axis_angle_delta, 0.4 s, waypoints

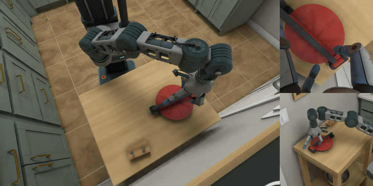R 556 368 80, 0 -1 -100, -18 98 -1, 160, tips 0 -126 136, 39 0 158, 0 123 138, -39 0 157. Camera 733 103 662, -37 6 -93, 22 98 -2

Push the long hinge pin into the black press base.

position: -0.1 0.0 1.9; rotation: -0.95 -0.29 -0.13 0.1; thumb: 0.0 0.0 0.0; index: 0.0 0.0 0.0; middle: 0.0 0.3 -0.3; ring: 0.1 0.0 0.0
